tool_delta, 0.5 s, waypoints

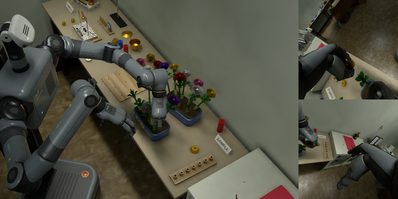R -109 1073 790, 0 100 0, 98 0 -19, 96, tips 17 -13 122, 29 106 123, 6 107 125, -18 107 121. L 45 1316 1010, 0 99 12, -8 -12 99, 33, tips 16 -24 123, 26 -72 124, 6 -74 124, -14 -43 56. Base. Camera 2333, 1 76 65, 100 -1 0

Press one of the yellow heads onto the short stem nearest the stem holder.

R500500499 L501506521500500500488t502476493i499513497m500512496r500501500 B500500500
